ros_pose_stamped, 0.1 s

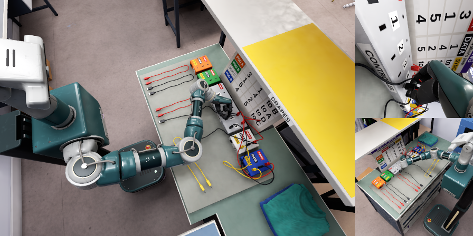R 655 -70 897, 1 -76 -65, 100 1 1, 2, tips 15 36 124, 16 61 126, 6 45 63, -10 43 56, -22 42 51. Base. Camera 330 -315 1723, 9 37 -92, 93 -36 -5
pose: {position: {x: 0.6550, y: -0.0700, z: 0.8970}, orientation: {x: 0.642, y: 0.644, z: -0.291, w: 0.299}}
gripper: {position: 0.0022}
thumb: {thumb_x: 0.0151, thumb_y: 0.0360, thumb_z: 0.1237}
index: {index_x: 0.0164, index_y: 0.0614, index_z: 0.1262}
middle: {middle_x: 0.0061, middle_y: 0.0451, middle_z: 0.0628}
ring: {ring_x: -0.0103, ring_y: 0.0432, ring_z: 0.0562}
little: {little_x: -0.0221, little_y: 0.0421, little_z: 0.0508}
base: {forward: 0.0000, left: 0.0000, turn_left: 0.000}

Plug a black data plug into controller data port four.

pose: {position: {x: 0.6522, y: -0.0714, z: 0.8898}, orientation: {x: 0.646, y: 0.640, z: -0.293, w: 0.295}}
gripper: {position: 0.0000}
thumb: {thumb_x: 0.0188, thumb_y: 0.0622, thumb_z: 0.1125}
index: {index_x: 0.0211, index_y: 0.0317, index_z: 0.1131}
middle: {middle_x: 0.0068, middle_y: 0.0449, middle_z: 0.0630}
ring: {ring_x: -0.0104, ring_y: 0.0433, ring_z: 0.0561}
little: {little_x: -0.0217, little_y: 0.0422, little_z: 0.0507}
